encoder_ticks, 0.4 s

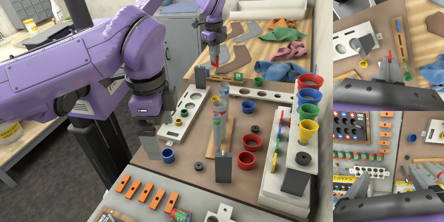R joints 163 63 38 114 -19 -118 71, 412 -314 258, 0 0 -100, -13 99 0, 94. L joints 144 57 42 120 -39 -93 41, 430 249 144, 0 0 -100, 58 81 0, 5. Torso joints 718. Base. Camera 579 -599 583, -35 70 -63, 93 32 -16
3902,2769,2483,3340,1829,703,2851,94,3681,2692,2525,3408,1607,987,2515,5,718,0,0,2048

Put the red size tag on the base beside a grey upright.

3901,2769,2483,3340,1829,703,2850,94,3734,2681,2596,3469,1708,918,2380,0,718,0,0,2048
